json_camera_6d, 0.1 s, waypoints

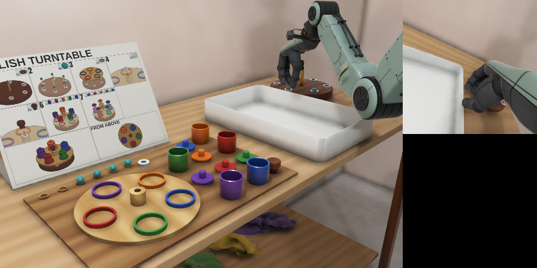R 298 -179 1311, 1 92 40, -30 -38 88, 24, tips 19 34 149, 31 78 151, 8 78 150, -13 48 79. Base. Camera 1245, -1 -92 -38
{"arm": {"position": [0.298, -0.179, 1.311], "rotation": [-0.955, 0.122, -0.270, -0.296, -0.377, 0.878], "gripper": 0.024, "thumb": [0.019, 0.034, 0.149], "index": [0.031, 0.078, 0.151], "middle": [0.008, 0.078, 0.150], "ring": [-0.013, 0.048, 0.079]}, "base": [0.000, 0.000, 0.000]}

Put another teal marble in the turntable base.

{"arm": {"position": [0.228, -0.156, 1.256], "rotation": [-0.905, 0.169, -0.390, -0.425, -0.343, 0.838], "gripper": 0.024, "thumb": [0.019, 0.034, 0.149], "index": [0.031, 0.078, 0.150], "middle": [0.008, 0.078, 0.150], "ring": [-0.013, 0.048, 0.079]}, "base": [0.000, 0.000, 0.000]}
